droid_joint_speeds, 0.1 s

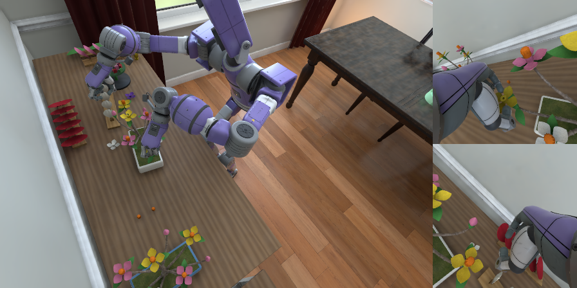R joints 112 51 -49 101 64 -94 36, 587 -244 257, 1 0 -100, 100 6 1, 12, tips 17 28 107, 18 66 108, 6 44 74, -10 40 66. L joints 130 22 -86 100 59 -102 97, 575 42 189, 2 1 -100, -91 -42 -2, 18, tips 17 -23 106, 18 -70 107, 7 -43 70, -10 -41 62. Torso joints 314. Base. Camera 769 477 923, -45 -34 -83, -71 69 11

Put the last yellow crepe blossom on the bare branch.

[0.00, 0.00, 0.00, 0.01, 0.00, 0.00, 0.00, 0.88, 0.000, 0.000, 0.000, 0.000, 0.000, 0.000, 0.000, 0.000, 0.000, 0.000, 0.000, 0.000, 0.00, -0.01, -0.02, -0.01, 0.00, 0.00, -0.07, 0.83, 0.000, 0.000, 0.000, 0.000, 0.000, 0.000, 0.000, 0.000, 0.000, 0.000, 0.000, 0.000, 0.000, 0.000, 0.000, 0.00]
